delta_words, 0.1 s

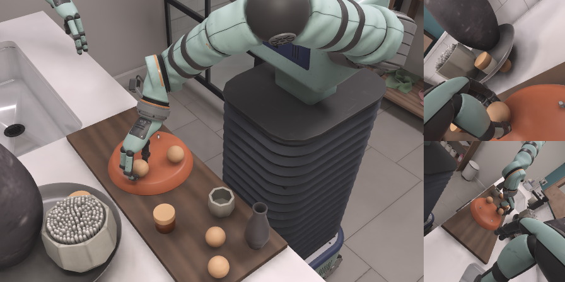R -318 500 893, 0 100 0, 55 0 -83, 81, tips 13 -10 103, 18 89 104, 3 90 105. L -148 633 608, 0 100 0, 48 0 88, 30, tips 13 -19 104, 18 -61 105, 3 -62 105. Base. Camera 696, 0 68 74, 100 0 0

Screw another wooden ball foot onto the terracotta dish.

R near 1 tipaway 0t500500500 L right 1 down 1 cw 25 close 15t502479494i499514496m500507498 B500500500
